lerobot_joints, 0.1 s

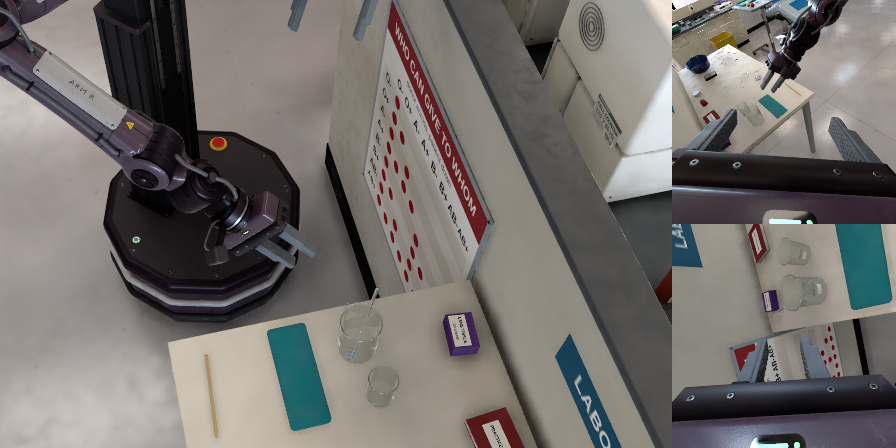R joints 9 103 -43 112 -5 3 -10, 511 -407 1007, 71 26 -65, -56 -34 -75, 37. L joints 76 41 -71 130 -40 -9 -107, 382 -118 1194, 19 -88 -44, -95 -5 -30, 110. Torso joints 799. Camera 856 -1054 2200, -23 51 -83, 87 50 7
{"right_j1.pos": 9.5, "right_j2.pos": 103.4, "right_j3.pos": -42.7, "right_j4.pos": 112.4, "right_j5.pos": -5.3, "right_j6.pos": 3.2, "right_j7.pos": -9.6, "right_grip.pos": 34, "left_j1.pos": 76.3, "left_j2.pos": 41.3, "left_j3.pos": -70.9, "left_j4.pos": 130.1, "left_j5.pos": -40.1, "left_j6.pos": -8.9, "left_j7.pos": -107.3, "left_grip.pos": 100, "t1.pos": 799.2}

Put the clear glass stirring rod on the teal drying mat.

{"right_j1.pos": 11.5, "right_j2.pos": 91.2, "right_j3.pos": -29.5, "right_j4.pos": 105.8, "right_j5.pos": -29.5, "right_j6.pos": 2.7, "right_j7.pos": -1.9, "right_grip.pos": 34, "left_j1.pos": 76.3, "left_j2.pos": 41.3, "left_j3.pos": -70.9, "left_j4.pos": 130.0, "left_j5.pos": -40.0, "left_j6.pos": -8.9, "left_j7.pos": -107.3, "left_grip.pos": 100, "t1.pos": 799.1}
